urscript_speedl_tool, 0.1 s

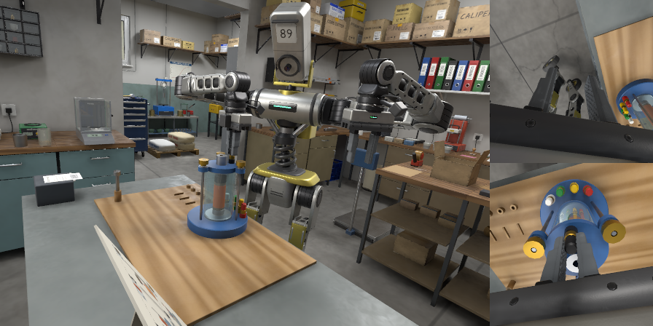R -22 198 863, 0 100 0, 61 0 -79, 14. L 307 150 693, 0 100 0, -100 0 -10, 37. Base. Camera 1301, 2 26 96, 100 -9 0

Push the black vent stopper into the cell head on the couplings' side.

speedl(in_tool([0.000, 0.000, 0.000, 0.00, 0.00, 0.00]), a=5) # right
rq_move(199) # right
speedl(in_tool([0.000, 0.000, 0.000, 0.00, 0.00, 0.00]), a=5) # left
rq_move(169) # left
set_base([0.000, 0.000, 0.00])
